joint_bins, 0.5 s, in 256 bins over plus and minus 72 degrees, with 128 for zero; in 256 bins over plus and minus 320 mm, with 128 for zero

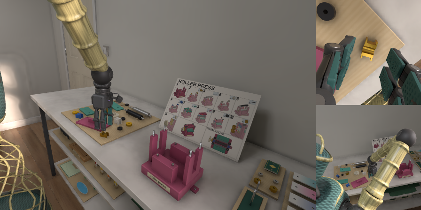R joints 132 22 29 120 -64 -40 95, 622 -128 75, -1 -1 -100, -53 -85 1, 49. Torso joints 617. Base. Camera 634 -856 442, 30 89 -35, 95 -29 7

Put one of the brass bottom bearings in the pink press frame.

123 125 125 127 122 135 134 77 128 128 128 128
